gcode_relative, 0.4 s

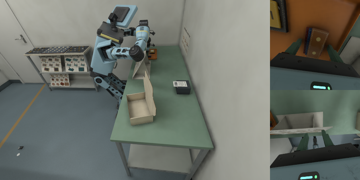R 400 -202 318, 0 0 -100, 0 -100 0, 45. L 473 254 25, 0 0 -100, -19 -98 0, 88. Base. Camera 305 -1390 802, -3 77 -64, 100 -4 -8

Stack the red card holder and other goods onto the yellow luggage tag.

T2 G91 G1 X0.4 Y2.1 Z-10.7
